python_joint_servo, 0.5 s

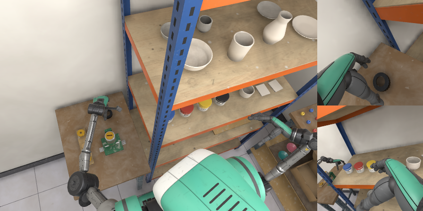R joints -3 29 85 125 -67 115 -149, 210 -406 1136, 18 81 -56, 98 -14 12, 96, tips 15 -12 123, 21 106 124, 4 106 125, -13 107 122, -28 104 102. L joints 59 29 -49 71 48 -61 10, 659 162 869, 0 0 -100, -94 33 0, 96, tips 15 12 123, 23 -104 125, 5 -94 126, -10 -40 66, -21 -40 59. Torso joints 264. Camera 29 196 2058, 41 -24 -88, -36 -93 8
right.servo_j([-0.054, 0.512, 1.490, 2.184, -1.169, 2.006, -2.598])
right.gripper.move(0.096)
right.move_thumb(0.015, -0.012, 0.123)
right.move_index(0.021, 0.106, 0.124)
right.move_middle(0.004, 0.106, 0.125)
right.move_ring(-0.013, 0.107, 0.122)
right.move_little(-0.028, 0.104, 0.102)
left.servo_j([1.036, 0.508, -0.855, 1.239, 0.831, -1.057, 0.170])
left.gripper.move(0.096)
left.move_thumb(0.015, 0.012, 0.123)
left.move_index(0.023, -0.104, 0.125)
left.move_middle(0.005, -0.094, 0.126)
left.move_ring(-0.010, -0.040, 0.066)
left.move_little(-0.021, -0.040, 0.059)
torso.move(0.264)

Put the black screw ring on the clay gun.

left.servo_j([1.013, 0.499, -0.860, 1.215, 0.820, -1.020, 0.163])
left.gripper.move(0.082)
left.move_thumb(0.015, 0.000, 0.124)
left.move_index(0.023, -0.095, 0.125)
left.move_middle(0.006, -0.093, 0.125)
left.move_little(-0.021, -0.039, 0.059)
